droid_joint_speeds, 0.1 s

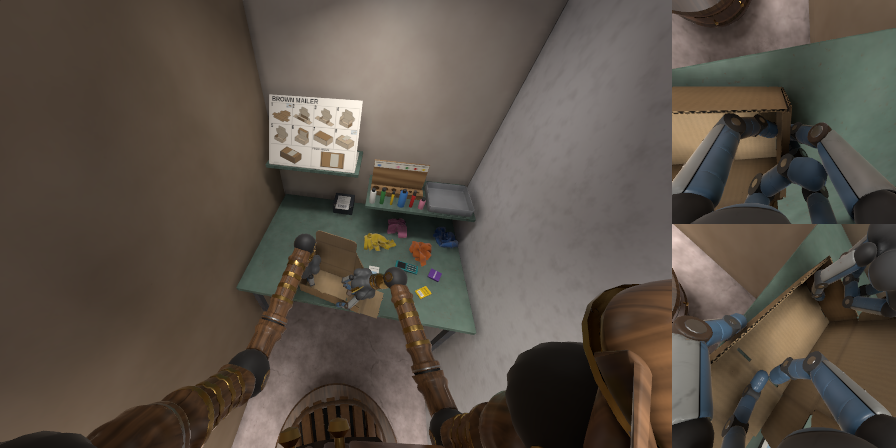R joints -30 -10 30 104 41 -73 19, 569 -118 47, 35 57 -74, 90 -42 11, 137, tips 0 -81 179, -13 0 156, -3 76 179, -44 -3 178. L joints -12 17 -13 81 -3 -93 -50, 661 47 30, 12 7 -99, -28 96 3, 0, tips 0 9 178, 22 -3 173, 0 30 100, -10 -1 179. Torso joints 529. Base. Head -8 47. Camera 110 -13 973, 67 -10 -74, -14 -99 0

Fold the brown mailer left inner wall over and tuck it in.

[0.00, -0.02, -0.01, 0.02, 0.01, 0.01, 0.00, 0.37, 0.000, 0.009, 0.000, 0.000, 0.000, 0.000, 0.009, 0.054, -0.002, 0.029, 0.060, -0.005, -0.06, -0.04, -0.10, 0.11, -0.29, -0.04, 0.13, 1.00, 0.000, -0.010, -0.001, 0.000, 0.000, 0.000, 0.003, -0.003, 0.013, -0.039, 0.002, 0.024, 0.002, 0.000, 0.000, 0.00, 0.00, 0.00]
